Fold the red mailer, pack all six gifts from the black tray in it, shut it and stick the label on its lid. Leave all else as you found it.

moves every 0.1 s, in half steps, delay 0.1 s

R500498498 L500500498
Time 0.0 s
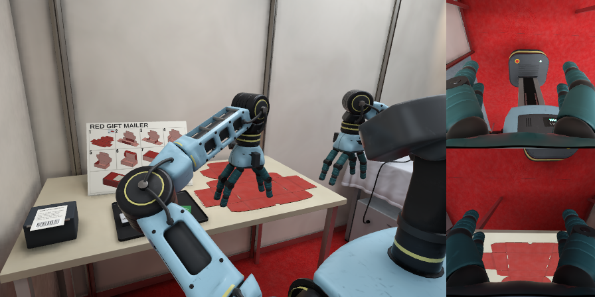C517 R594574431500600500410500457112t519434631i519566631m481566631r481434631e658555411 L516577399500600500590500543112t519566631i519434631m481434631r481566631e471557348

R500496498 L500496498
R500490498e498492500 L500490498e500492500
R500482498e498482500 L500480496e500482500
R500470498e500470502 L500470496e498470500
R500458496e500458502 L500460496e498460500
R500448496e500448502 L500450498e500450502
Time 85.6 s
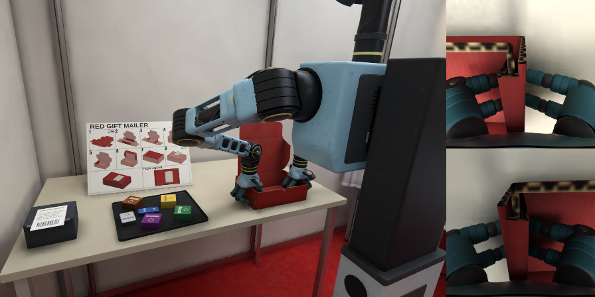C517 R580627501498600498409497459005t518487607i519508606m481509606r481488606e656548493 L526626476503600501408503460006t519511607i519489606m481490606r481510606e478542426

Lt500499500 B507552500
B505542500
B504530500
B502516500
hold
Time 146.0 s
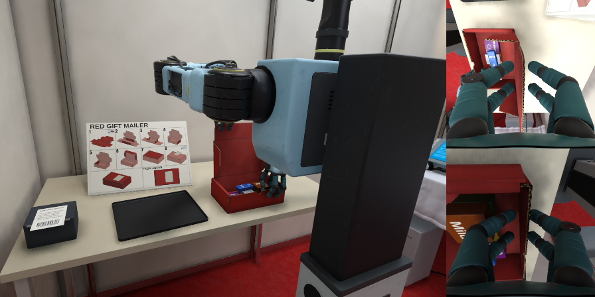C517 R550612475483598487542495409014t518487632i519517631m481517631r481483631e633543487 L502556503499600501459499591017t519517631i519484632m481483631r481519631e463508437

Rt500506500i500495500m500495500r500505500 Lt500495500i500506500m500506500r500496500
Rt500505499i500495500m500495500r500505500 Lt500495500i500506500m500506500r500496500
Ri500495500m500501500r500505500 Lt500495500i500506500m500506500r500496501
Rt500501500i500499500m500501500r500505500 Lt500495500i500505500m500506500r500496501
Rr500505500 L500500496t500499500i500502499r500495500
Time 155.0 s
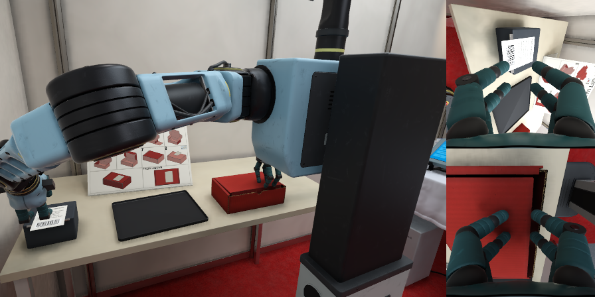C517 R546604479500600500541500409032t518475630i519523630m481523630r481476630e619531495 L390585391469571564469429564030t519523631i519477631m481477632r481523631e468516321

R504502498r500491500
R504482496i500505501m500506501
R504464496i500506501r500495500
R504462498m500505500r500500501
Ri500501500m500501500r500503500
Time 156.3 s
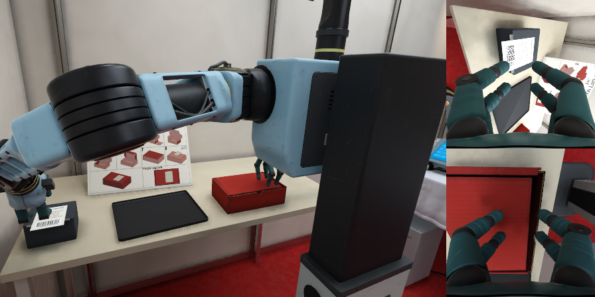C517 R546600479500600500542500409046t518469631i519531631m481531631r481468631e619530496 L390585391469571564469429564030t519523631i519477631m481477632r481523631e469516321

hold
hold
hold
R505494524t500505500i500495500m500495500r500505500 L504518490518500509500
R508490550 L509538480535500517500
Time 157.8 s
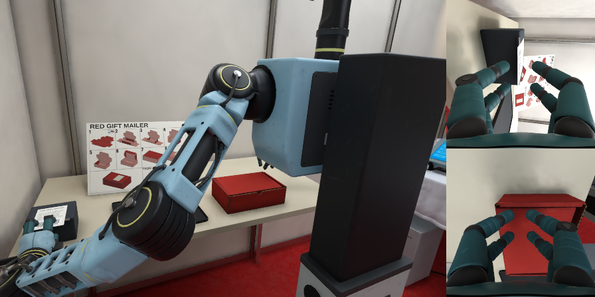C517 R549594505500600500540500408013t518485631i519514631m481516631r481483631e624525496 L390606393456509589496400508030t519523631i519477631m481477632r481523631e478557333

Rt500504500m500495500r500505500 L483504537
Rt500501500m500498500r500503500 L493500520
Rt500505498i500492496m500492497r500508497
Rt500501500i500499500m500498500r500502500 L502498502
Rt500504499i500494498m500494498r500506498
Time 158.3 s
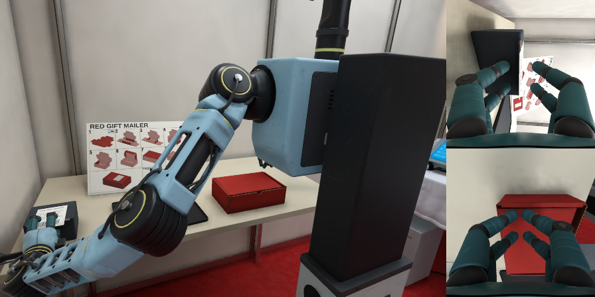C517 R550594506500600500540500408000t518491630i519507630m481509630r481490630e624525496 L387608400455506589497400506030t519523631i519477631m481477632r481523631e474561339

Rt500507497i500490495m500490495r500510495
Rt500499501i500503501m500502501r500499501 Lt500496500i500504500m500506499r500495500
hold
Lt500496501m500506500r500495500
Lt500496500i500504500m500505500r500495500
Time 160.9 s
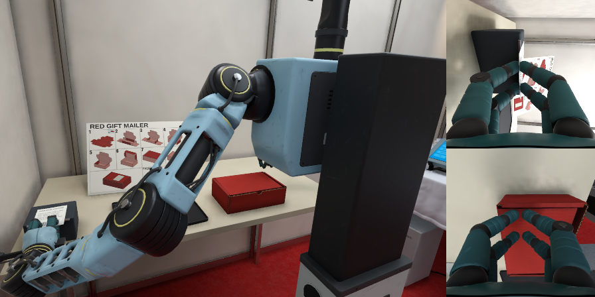C517 R549594506500600500540500408003t518490631i519510631m481510631r481491631e624525496 L387607398455508589496400508000t519504631i519493631m481494631r481505631e474560339

L515430480480500491500
L514418500476502489500
L523422541476504487500
L536434579478504489500
L548450616480506489500
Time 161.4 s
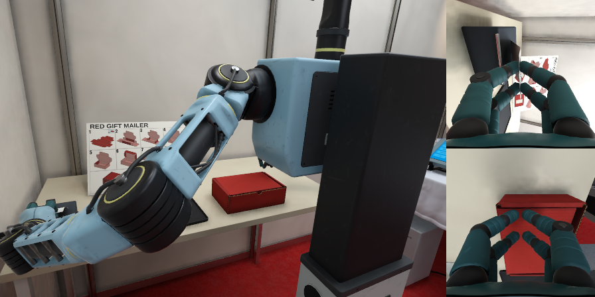C517 R549594505500600500540500408003t518490631i519510631m481510631r481491631e624525496 L390594398457524587489403522000t519504631i519493631m481494631r481505631e477547326

L558462638482506491500
L563470648482506491500
L569474648484506492500
L580478643486506494500
L590484633
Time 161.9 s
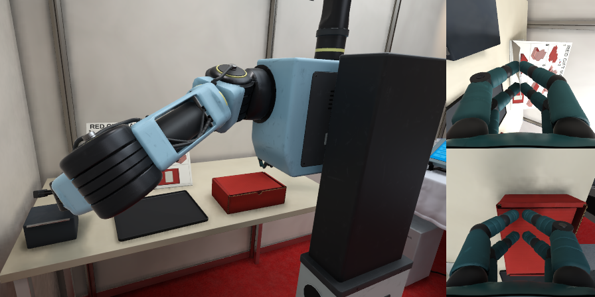C517 R549594506500600500540500408003t518490631i519510631m481510631r481491631e624525496 L401588425462537584485407534000t519504631i519493631m481494631r481505631e468534325

L591490611
L585494589496502500500e459500535
L580496573e443472544
L588496575e418444571
L603496585e399428605
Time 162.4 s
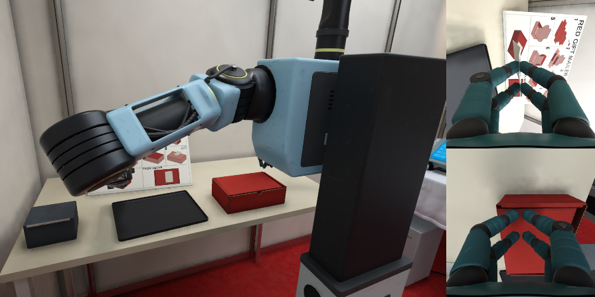C517 R550594505500600500540500408003t518490631i519510631m481510631r481491631e624525496 L418587446463542583484409538000t519504631i519493631m481494631r481505631e457531332

L623496590502500500500e396430635
L639496586e407446655
Re500502498 L652498575e429472662
L658498565e451504659
L664500555e471536651
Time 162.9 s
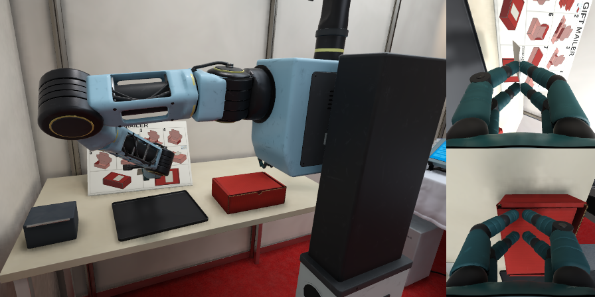C517 R549594506500600500540500408003t518490631i519510631m481510631r481491631e624525496 L442586463463541583485409538000t519504631i519493631m481494631r481505631e438519357

L668500551e487558650
L667500543e507570652
L667498535498502498500e527572657
L669498529
L669496523496502498500
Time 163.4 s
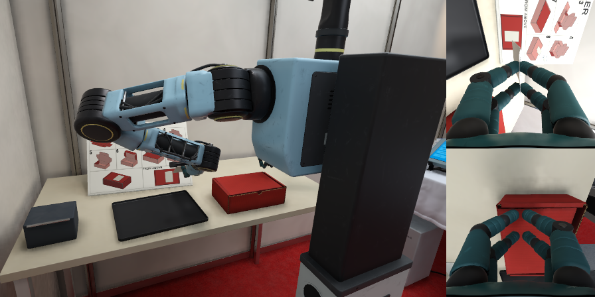C517 R550594506500600500540500408003t518490631i519510631m481510631r481491631e624525496 L474586472463541583484409538000t519504631i519493631m481494631r481505631e436529387

L667498521496500498500
L665498519496500498500
L661500519496500498500e614570622
L657502519496500498500e623560608
L653502519496500498500t500491495m500518490r500483491
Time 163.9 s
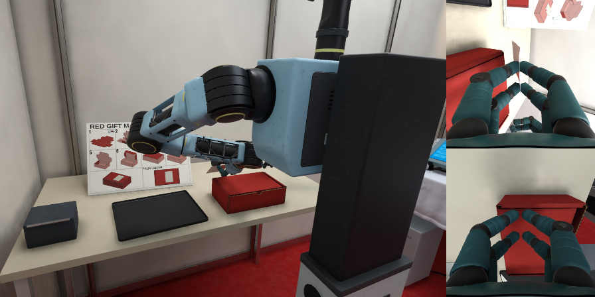C517 R550594506500600500540500408003t518490631i519510631m481510631r481491631e624525496 L507586477464544582483410541000t519504631i519493631m481494631r481505631e452544416

L651504519496502496500
L622502514496502498500
L578500506
hold
hold
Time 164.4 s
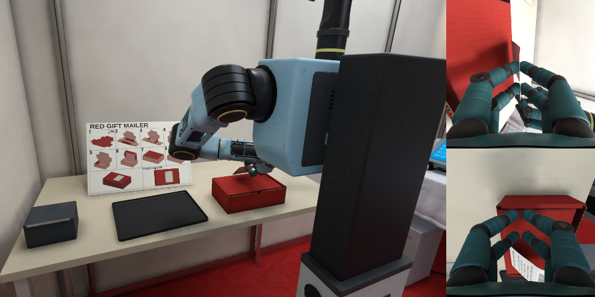C517 R550594506500600500540500408003t518490631i519510631m481510631r481491631e624525496 L531587481464547581482411543000t519504631i519493631m481494631r481505631e475553430

hold
L498500498500500498500
hold
L502510498
L504524496
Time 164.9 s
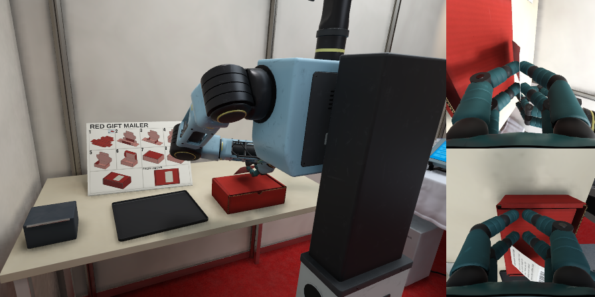C517 R550594506500600500540500408003t518490631i519510631m481510631r481491631e624525496 L532587481465547581481412543000t519504631i519493631m481494631r481505631e476553430

R484502492 L506538492
R461506481 L506544488
R439510470 L506544486
R425510466e428506508 L504542484
R421514464 L502534484
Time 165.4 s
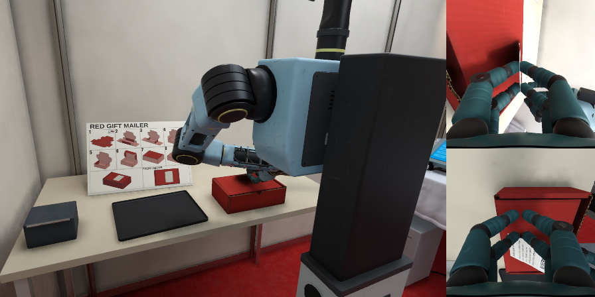C517 R544595503500600500540500408003t518490631i519510631m481510631r481491631e620526496 L533595480464547581481412543000t519504631i519493631m481494631r481505631e478556429

R421516462
R427526462 L502508494
R433538462
R451544470
R471544481
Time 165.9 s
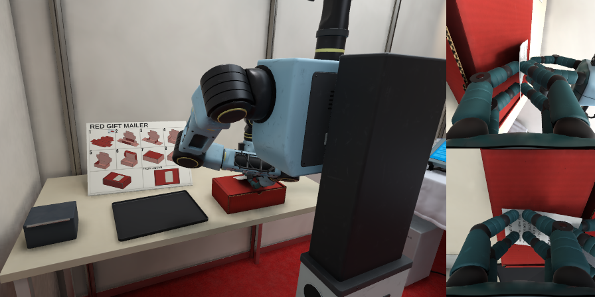C517 R529601496501600500540500408003t518490631i519510631m481510631r481491631e605529496 L533598478465547581481412543000t519504631i519493631m481494631r481505631e479558428

R486534490
hold
hold
R500514496
Rt500498501r500499501
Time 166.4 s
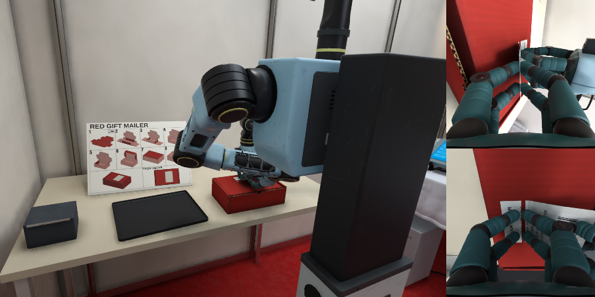C517 R527604495500600501540501408002t519491631i519509631m481510631r481491630e601532495 L533598478464547581481412543000t519505631i519493630m481494631r481505631e479558428

hold
Rt500497501r500498501 Lt500491496i500513493r500484491
Lt500496498i500506497m500509496r500492496
R500518496 L498496500t500501500i500499500m500499500r500501500
Rt500496502i500501501 L498496502t500502500i500498500m500497500r500502500
Ri500502501r500498502 L496496502t500504500i500496500m500496500r500504500
L496498502500508500500t500512500i500488500m500488500r500512500
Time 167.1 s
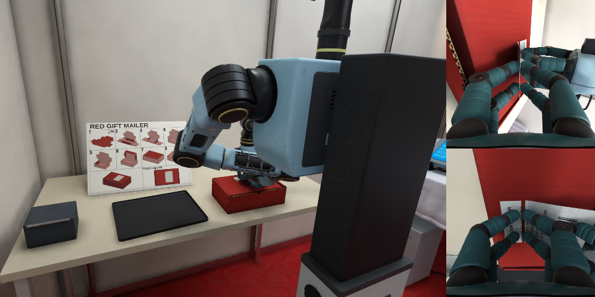C517 R527604495500600501540501408002t519491630i519509631m481510631r481491630e601532495 L533598478464547581481412543000t519507631i519491631m481492632r481507631e478558428

L496498498500520500500t500512500i500487500m500486499r500512500
Rm500500501 L496498496500532500500i500493500m500486499
Rt500495502r500497502 L496498494500538500500m500491498
L498498490500540500500
Ri500502501m500501501 L500498488500542500500t500503501
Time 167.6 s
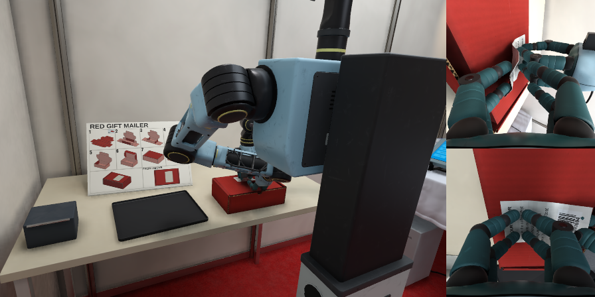C517 R527604495500600501540501408002t519491630i519510631m481509631r481491631e601532495 L533598478478547586489411545020t519516630i519480631m481476631r481519631e472554427

Rt500494502i500502501 L500498486498542498500t500504502m500501499
Rr500496502 L498498486498542498500t500504502i500501500m500503500
L501496482498534500500m500505501
Rt500494503 L505494474t499504501i500503499
Rt500493503m500503501r500495503 L511490464
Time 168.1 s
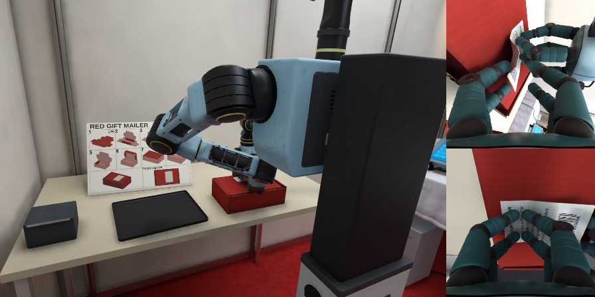C517 R526604495500600500540501408002t519491630i519510631m481509631r481491631e601532495 L534598476501546589501411546026t519520632i519478632m481479631r481519631e462547425

L519488455t500499499i500505498
Ri500502501r500494503 L524484445i500506497m500501500
Ri500500501r500493503 L526484439498500498500i500507496e516516502
Ri500499500 L520484447t500499500i500507496e514512504
Ri500498500m500499500r500494501 Li500506497
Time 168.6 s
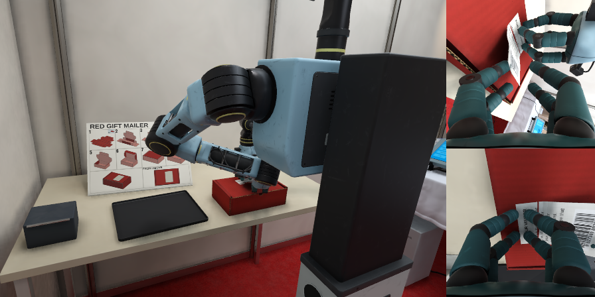C517 R526604494500600500540500408006t519490631i519512632m481512632r481491631e601532495 L537596468504547588502411546024t519520631i519479632m481481631r481519631e462548425

Rm500499500r500494501 Li500506497
Rm500499500
Ri500499501m500499500 Li500507497
L502498494
Rt500495502
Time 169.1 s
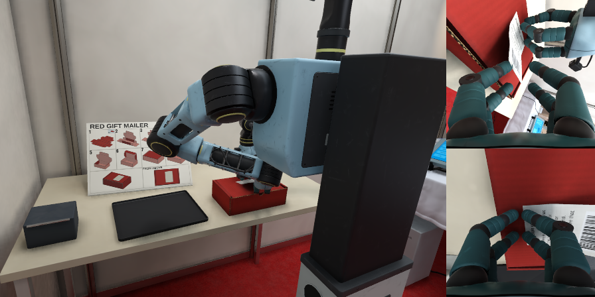C517 R526604494500600500540500408002t519490631i519508630m481510631r481490631e600532495 L538595466504547588502412547021t518519631i519482631m481481631r481519631e463548425

L504496492
Ri500503502 L507490482i500502499
L509490480
Ri500503501 L506492486i500499501
Li500498501
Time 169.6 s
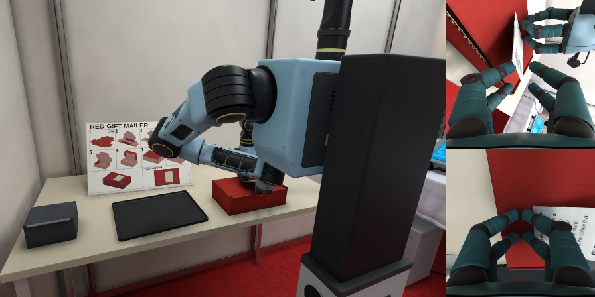C517 R526604494500600501540501409001t519491631i519508631m481510631r481490630e600532495 L539593463504547588502412547018t518519631i519486629m481481631r481519631e464549425

Rt500493502 Li500497501
Ri500504501r500494503 Li500497501
Rm500501501 Li500497501
Ri500505501 Li500497501
hold
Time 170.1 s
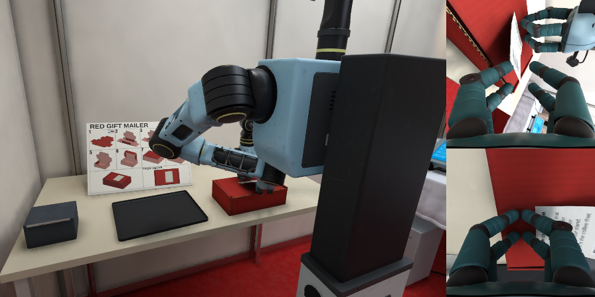C517 R526604494499600501540501408002t519490630i519509631m481509631r481490631e601532495 L539593463503547588502412547021t518519631i519482630m481481631r481519631e464550425

Rt499493503 Li500498501
Rm500502501 L498502502
L498504502
hold
Ri500503502
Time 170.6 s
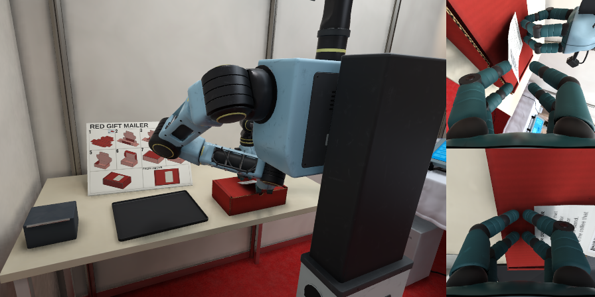C517 R526604494499600501540501408004t519490631i519511631m481509631r481490631e601532495 L539593463503547588502412547023t518519631i519480631m481481631r481519631e464550425

Li500501500
Rr500493503 L500500502
hold
Rt500493503i500503501m500502501
R502506500498498500500
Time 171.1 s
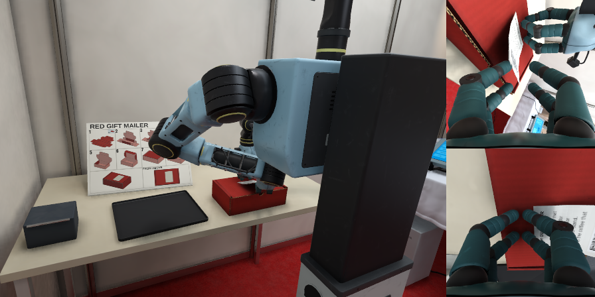C517 R526604494500600501540501408004t518490631i519510631m481510631r481490631e601532495 L539593463503547588502412547023t518519631i519481631m481481631r481519631e464550425

R500480496498494500500m500503501
R500460494t500493503i500502501 L500496500
R498444492498494500500i500499500m500500499r500496502 L498490498i500501500
R500448488t500503498i500498499m500499499r500503498 L496486500
Rt500506497m500498499r500505498 L492488510
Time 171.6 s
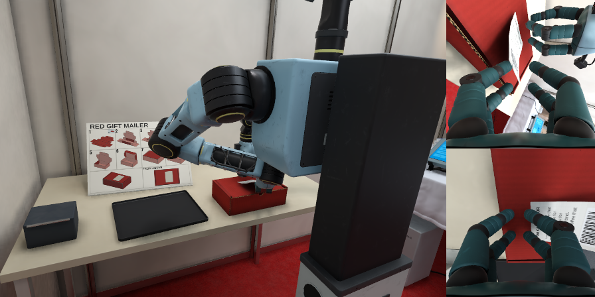C517 R526599494499600500543500410012t519484634i519512632m481511631r481484634e601530496 L539593463504547588502412547022t518519631i519481631m481481631r481519631e464550425

Ri500498499r500505498 L487494522
Rt500503499 L485496530
L485500532
L485502530i500500499
L485502528
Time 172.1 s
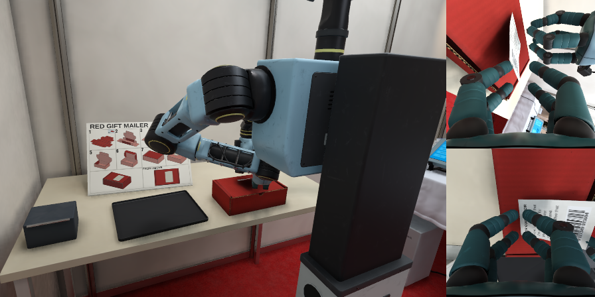C517 R526596493500600500543500410004t519490631i519510631m481510631r481489632e601528496 L536592468503547588502412547022t518519631i519481631m481481631r481519631e461547425

L487504526
L489502522i500499500
hold
L496500506
hold
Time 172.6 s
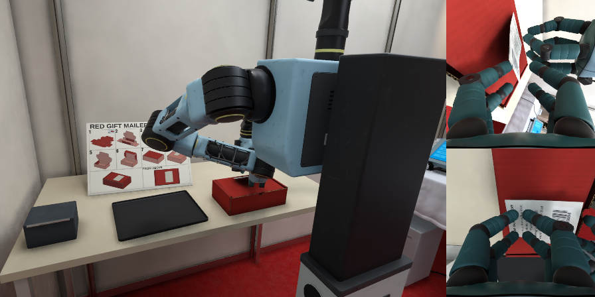C517 R526596493500600500543500410004t519490631i519510631m481510631r481489632e601528496 L534592473503547588502412547022t518519631i519481631m481481631r481519631e459545425

L500500498
hold
Li500499501
hold
hold
L502500496
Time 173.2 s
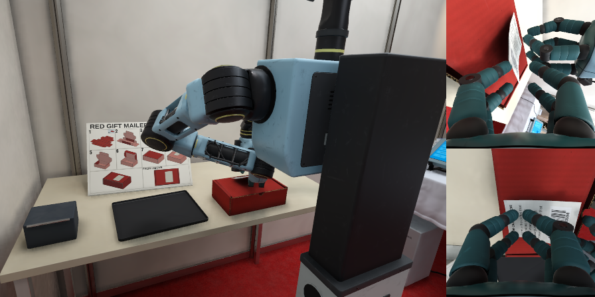C517 R526596493500600500543500410004t519490631i519510631m481510631r481489632e601528496 L534592473503547588502412547023t518519631i519480631m481481631r481519631e459544425

Li500501500
hold
L502498496
hold
hold
